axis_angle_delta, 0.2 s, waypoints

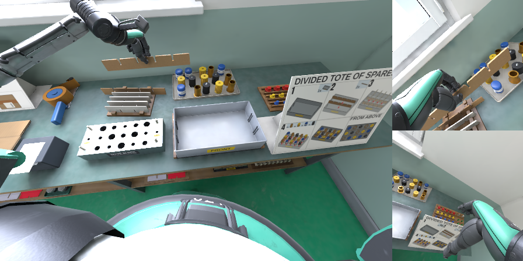R 418 -310 527, 0 0 -100, 100 0 0, 96, tips 15 -12 123, 21 106 124, 4 106 125, -13 107 122, -28 104 102. L 580 282 232, 16 -3 -99, -99 -5 -16, 0, tips 17 -43 122, 21 -57 124, 4 -55 123, -10 -40 67, -21 -39 59. Base. Head 8 53. Camera 109 11 520, 52 9 -85, 14 -99 -1

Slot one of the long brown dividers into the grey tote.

right position: -0.1 -0.1 0.1; rotation: 0.46 0.87 -0.19 0.3
left position: -3.8 -9.4 1.0; rotation: 0.34 0.67 -0.66 3.1; thumb: 0.2 -1.5 -0.7; index: 0.0 0.8 -0.3; middle: 0.1 0.6 -0.3; ring: 0.0 0.1 0.0; little: 0.0 0.0 0.1
base: 0.0 0.0 0.0
